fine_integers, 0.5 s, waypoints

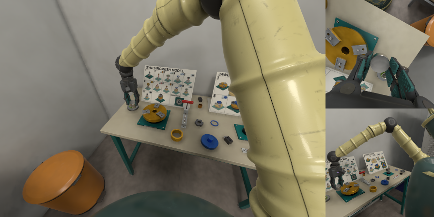R 695 215 157, 1 0 -100, 8 100 0, 45. Base. Camera 136 3 566, 77 3 -64, 3 -100 0
69466,21454,15695,1299,31312,5,4515,0,0,0

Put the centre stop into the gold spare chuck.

70521,10984,17381,2758,31241,-54,3543,14,0,3
